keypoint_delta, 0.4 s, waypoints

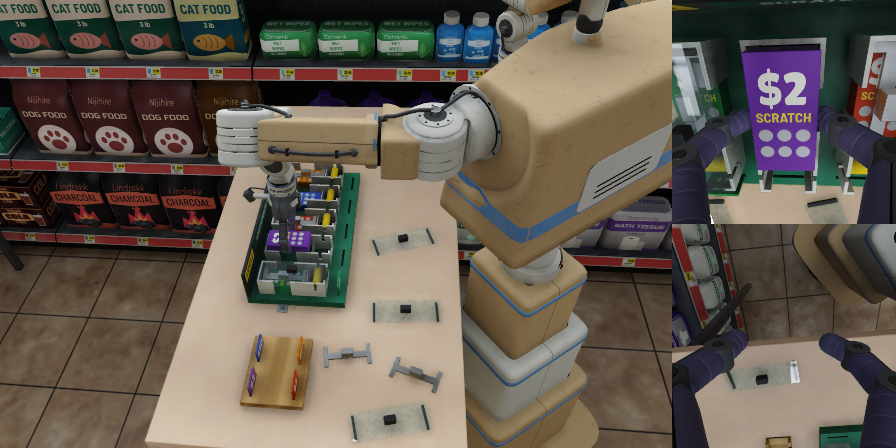R 357 874 1185, 0 100 0, -24 0 -97, 54, tips 0 -36 146, 0 35 146. L -164 973 885, -1 100 -6, 10 6 99, 42, tips 0 30 146, 0 -29 146. Base. Camera 1051, -4 72 69, 100 6 0

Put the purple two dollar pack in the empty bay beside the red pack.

R500500500501500504499500495t500500500i500501500 L500511500498498485501500514t500483495i500524493 B500500500
